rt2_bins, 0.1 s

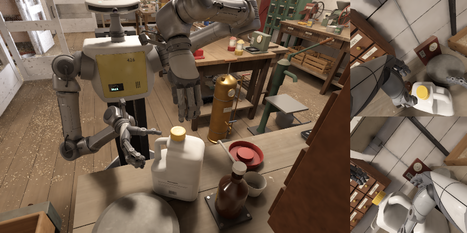R 548 38 1053, 57 82 -5, 82 -57 0, 104, tips 8 -21 127, 25 124 128, 7 124 128, -11 125 124. L 600 113 1218, 0 0 -100, -100 0 0, 69, tips 12 -9 134, 25 -94 136, 6 -94 135, -11 -94 131. Camera 1030 -42 1516, -77 26 -58, 31 95 1

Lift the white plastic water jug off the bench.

0 136 139 126 128 128 128 0 128 128 128 128 128 128 128 128 128 128 128 128 128 128 128 128 128 128 85 128 128 128 128 128 128 128 128 128 128 128 128
